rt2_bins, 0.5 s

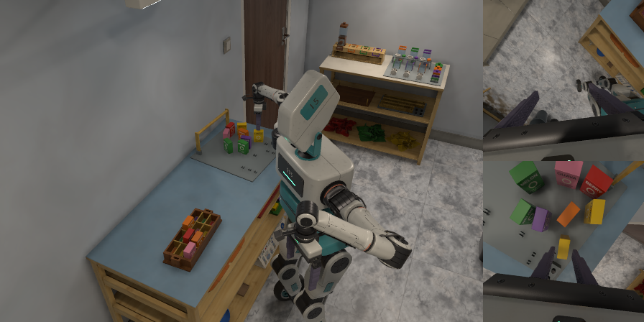R -105 -797 120, 1 0 -100, -51 -86 -1, 44. L 330 399 376, 0 0 -100, 0 -100 0, 128. Base. Camera 830 1096 1481, -31 -73 -61, -91 41 -2

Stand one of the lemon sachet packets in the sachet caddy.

0 128 128 125 127 128 126 167 128 128 128 128 128 128 0 128 128 128
